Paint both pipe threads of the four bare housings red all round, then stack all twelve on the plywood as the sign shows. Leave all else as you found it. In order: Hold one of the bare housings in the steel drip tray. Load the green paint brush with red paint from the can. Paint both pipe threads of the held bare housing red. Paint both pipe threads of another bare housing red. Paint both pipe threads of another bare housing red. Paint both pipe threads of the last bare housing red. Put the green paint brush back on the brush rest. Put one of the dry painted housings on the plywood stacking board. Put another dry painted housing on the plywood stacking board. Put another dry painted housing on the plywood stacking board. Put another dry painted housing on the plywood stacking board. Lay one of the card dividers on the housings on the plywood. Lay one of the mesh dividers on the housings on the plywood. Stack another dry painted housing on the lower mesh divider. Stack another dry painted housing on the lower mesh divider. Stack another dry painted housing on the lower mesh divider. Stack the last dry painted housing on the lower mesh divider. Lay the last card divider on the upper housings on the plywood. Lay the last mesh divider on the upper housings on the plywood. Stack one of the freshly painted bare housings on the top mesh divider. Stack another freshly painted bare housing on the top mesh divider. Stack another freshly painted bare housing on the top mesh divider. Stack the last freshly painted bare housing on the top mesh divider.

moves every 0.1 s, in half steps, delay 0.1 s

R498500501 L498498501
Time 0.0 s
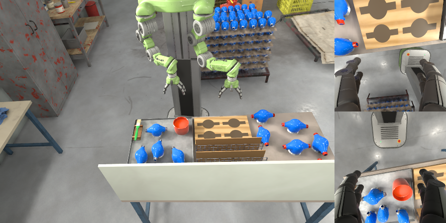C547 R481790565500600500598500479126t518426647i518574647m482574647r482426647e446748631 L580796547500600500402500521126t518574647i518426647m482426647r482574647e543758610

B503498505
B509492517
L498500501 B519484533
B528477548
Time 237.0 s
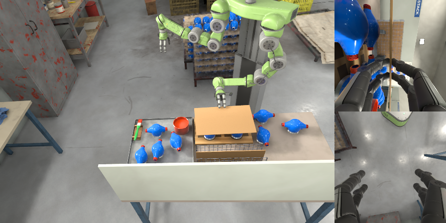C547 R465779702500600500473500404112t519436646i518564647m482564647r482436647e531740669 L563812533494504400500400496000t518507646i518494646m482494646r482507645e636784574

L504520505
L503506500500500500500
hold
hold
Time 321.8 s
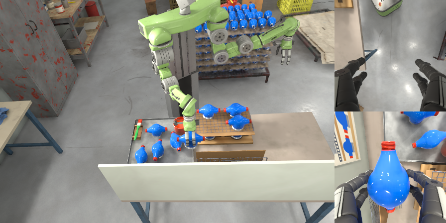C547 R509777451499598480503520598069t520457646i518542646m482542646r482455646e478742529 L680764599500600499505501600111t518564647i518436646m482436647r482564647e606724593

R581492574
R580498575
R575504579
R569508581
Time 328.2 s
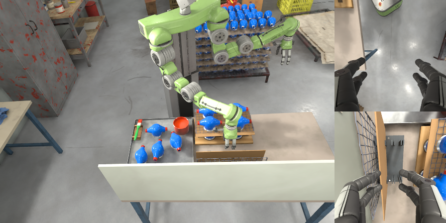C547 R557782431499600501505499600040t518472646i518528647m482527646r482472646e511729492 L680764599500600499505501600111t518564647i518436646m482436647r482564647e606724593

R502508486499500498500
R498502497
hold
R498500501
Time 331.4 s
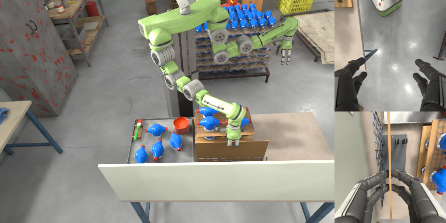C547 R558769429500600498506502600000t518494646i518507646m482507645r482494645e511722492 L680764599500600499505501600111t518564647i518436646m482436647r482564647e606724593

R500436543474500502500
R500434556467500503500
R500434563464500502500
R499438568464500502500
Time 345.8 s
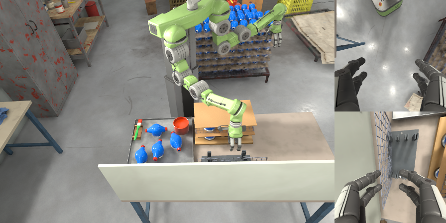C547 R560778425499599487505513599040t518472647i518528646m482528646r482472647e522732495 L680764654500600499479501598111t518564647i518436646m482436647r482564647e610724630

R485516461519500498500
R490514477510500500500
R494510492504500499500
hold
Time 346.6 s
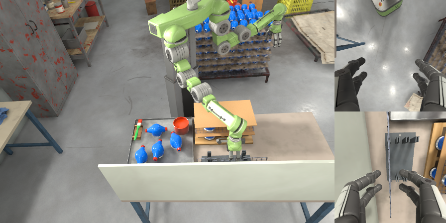C547 R557782418500600500505500600040t518472647i518528646m482528646r482472647e523726486 L680764655500600499479501598111t518564647i518436646m482436647r482564647e610724630

R497526500t500506500i500495500m500495500r500505500
R497538500t500506500r500505500
R497542500t500506500i500495500m500496500r500505500
R497538500t500506500i500495500m500496500r500505500
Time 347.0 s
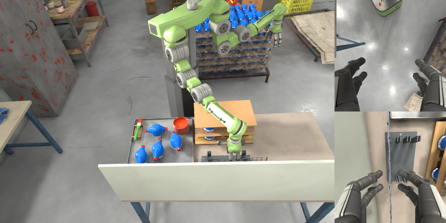C547 R557789417500600500505500600029t518478647i518523646m482524646r482477647e523729486 L680764654500600499479501598111t518564647i518436646m482436647r482564647e610724630

R498530501t500506500i500495500m500496500r500505500e503510500
R498516501497500500500t500506500i500495500m500496500r500505500e503504500
Rt500506500i500495500m500496500r500505500e501502502
Rt500506500i500495500m500496500r500505500
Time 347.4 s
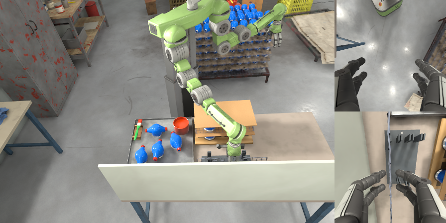C547 R558793417500600500505500600016t518486647i518518646m482519646r482482647e523731487 L680764654500600499479501598111t518564647i518436646m482436647r482564647e610724630

Rt500506500i500495500m500496500r500505500
Rt500506500i500495500m500496500r500505500
Rt500504500i500495500m500496500r500505500
Rt500500499i500495500m500496500r500506500
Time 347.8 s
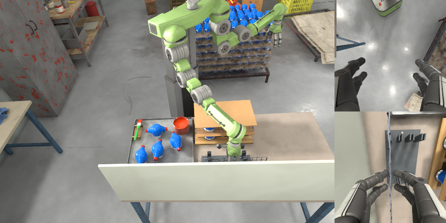C547 R558793417500600499505501600005t518492647i518513647m482515646r482487647e523731487 L680764654500600499479501598111t518564647i518436646m482436647r482564647e610724630

Ri500499500m500496500r500506500
Rm500495500r500506499
Ri500501500r500501500
Rt500501500i500497499m500499500r500503499
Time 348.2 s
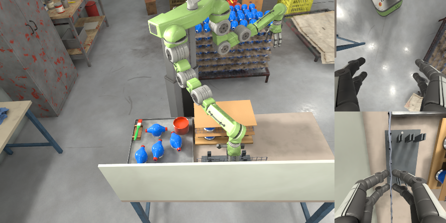C547 R558793417500600499505501600005t518491646i518512647m482511647r482492647e523731487 L680764654500600499479501598111t518564647i518436646m482436647r482564647e610724630

Rt500513494i500479490m500481490r500521489
Rt500525485i500463476m500465477r500537475
Rt500532478i500455465m500456466r500545462
R496496501t500530479
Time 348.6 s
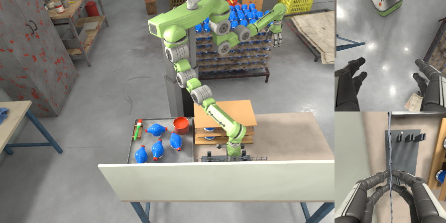C547 R558794417500600499505501600000t518494645i518509646m482509645r482494646e523731487 L680764654500600499479501598111t518564647i518436646m482436647r482564647e610724630

R496482501m500458467
R498462501r500544464
R498436501i500457466
R497416502
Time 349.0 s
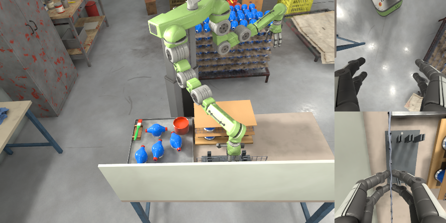C547 R558787417500600499505501600000t518494645i518509646m482509645r482494646e523729487 L680764654500600499479501598111t518564647i518436646m482436647r482564647e610724630

R497406502
R498410501
R499428506497500500500
R498442511493500500500
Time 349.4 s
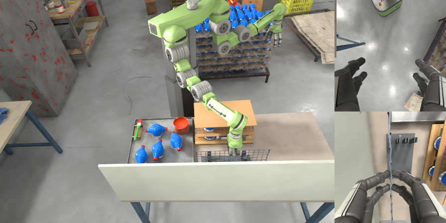C547 R558771417500600499505501600000t518494645i518509646m482509645r482494646e523720487 L680764654500600499479501598111t518564647i518436646m482436647r482564647e610724630

R497448522484500502500
R499442531474500502500
R499440546467500503500e492520572 Le502502499
R500438553464500502500e491524577
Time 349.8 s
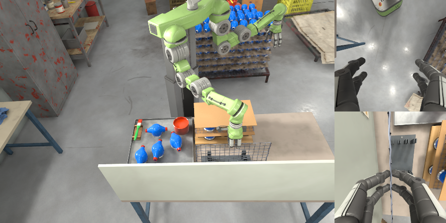C547 R558760421499599484505516599000t518494645i518509646m482509645r482494646e521723498 L680764654500600499479501598111t518564647i518436646m482436647r482564647e610724630

R500442556464500502500e489526578
R501448557464500502500
R500450560464500502500
R500454560464500502500
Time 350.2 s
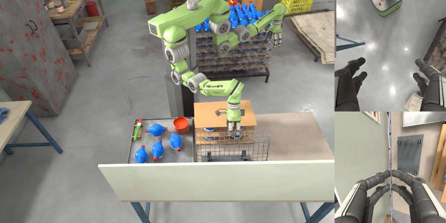C547 R558748433498591459505541591000t518494645i518509646m482509645r482494646e518729514 L680764655500600499479501598111t518564647i518436646m482436647r482564647e610725630

R499464561467500503500
R499474558471500502500
R499486548481500502500m500459469
R499494536490500503500
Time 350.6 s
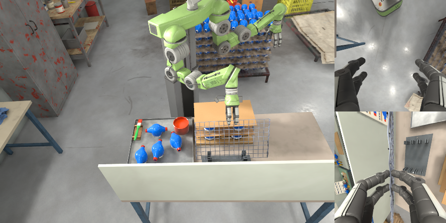C547 R559741444498580440504560580000t518494645i518509645m482509645r482494646e514735527 L680764655500600499479501598111t518564647i518436646m482436647r482564647e610725630

R497498520
R498500507
hold
hold
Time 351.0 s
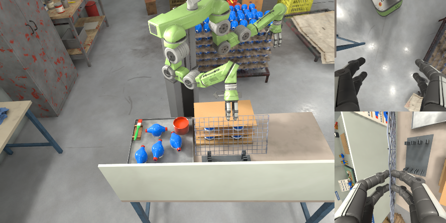C547 R559741448497578438504562578000t518494645i518509645m482509645r482494646e514736529 L680764654500600499479501598111t518564647i518436646m482436647r482564647e610725630

hold
B493502500
R496498501497500500500 B480506500
B466510500
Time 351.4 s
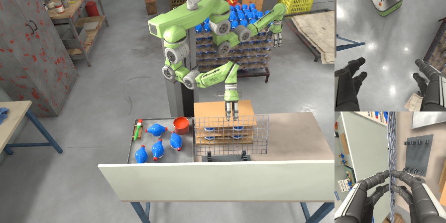C547 R559742448496579438503562579000t518494645i518509645m482509645r482494646e512736532 L679765655500600500479500598111t518564647i518436646m482436647r482564647e609725633

R491490514 B454513500
B446516500
B440517500
B440517499
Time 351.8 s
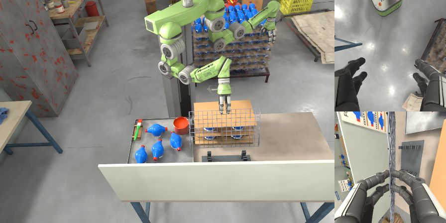C547 R549741468497578438504563578000t518494645i518509645m482509645r482494646e502736552 L669764675500600499479501598111t518564647i518436646m482436647r482564647e599725653

B443516499
B451515500
B461512500
B473508500
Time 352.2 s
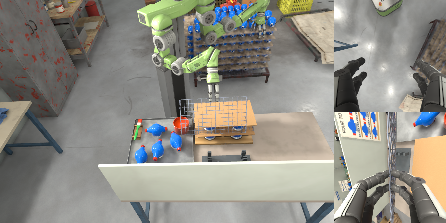C547 R538741490497578437504563578000t518494645i518509645m482509645r482494646e493736572 L659764696500600499480501598111t518564647i518436646m482436647r482564647e590725672

B487503500
hold
hold
hold
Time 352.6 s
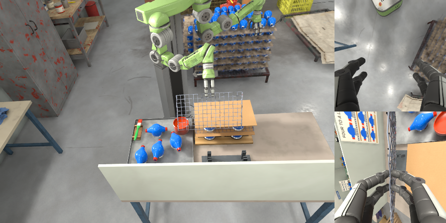C547 R536741494497578438504562578000t518494645i518509645m482509645r482494646e491736574 L657764700500600499480501598111t518564647i518436646m482436647r482564647e588725675

Ri500458468m500459470r500544463
hold
hold
hold
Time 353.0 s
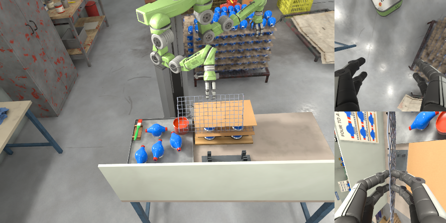C547 R536741493497578438504562578000t518494645i518509645m482509645r482494646e491736575 L657764700500600499480501598111t518564647i518436646m482436647r482564647e588725676

hold
hold
hold
R502502509493500500500
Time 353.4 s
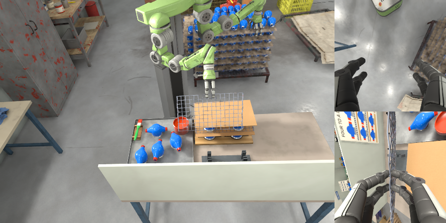C547 R536741493497578438504562578000t518494645i518509645m482509645r482494646e491736575 L657764700500600499480501598111t518564647i518436646m482436647r482564647e588725675

R506506521486500501500
R512518536476500501500
R519528545468500501500
R526538553463500501500
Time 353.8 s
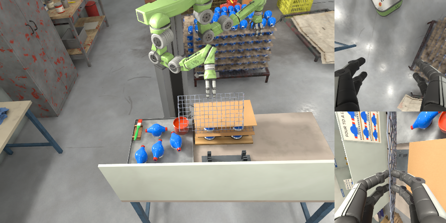C547 R540745499496568427503573568000t518494645i518509645m482509645r482494646e488744581 L657764700500600499480501598111t518564647i518436646m482436647r482564647e588725676

R528544557461500502500
R529550558461500502500
R532552559461500502500
R530554560458500501500
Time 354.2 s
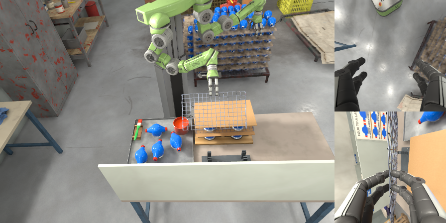C547 R545753509495548413502587548000t518493645i518508645m482509645r482494646e481754589 L657764700500600499480501598111t518564647i518436646m482436647r482564647e588725675

R530554560458500501500t500531478m500460471r500545461
R532556561460500500500
R532558561460500500500
R532562559460500503500
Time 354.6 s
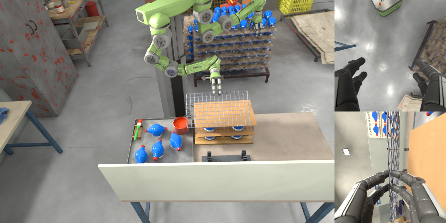C547 R553764522495522403501598522000t518493645i518508645m482508645r482494646e480761592 L657764700500600499480501598111t518564647i518436646m482436647r482564647e588725675

R530564555460500503500
R528566554458498501500
R527568552460498500500
R523564543466500501500
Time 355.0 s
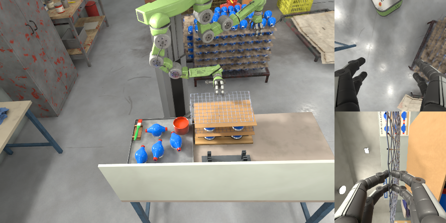C547 R560779535495489401500599489000t518493645i518508645m482508645r482494646e489766594 L657764700500600499480501598111t518564647i518436646m482436647r482564647e588725675

R516556531473500501500
R507546520483500501500
R503534510491500502500
R498518504i500458470m500461473
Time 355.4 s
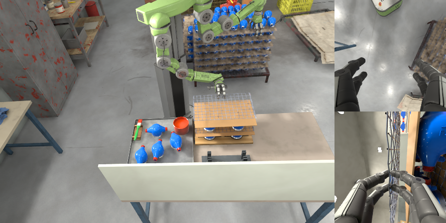C547 R563789540495476403499597476000t518493645i518508645m482508645r482494646e499767595 L657765700500600499480501598111t518564647i518436646m482436647r482564647e588725675

hold
Re492510499
hold
hold
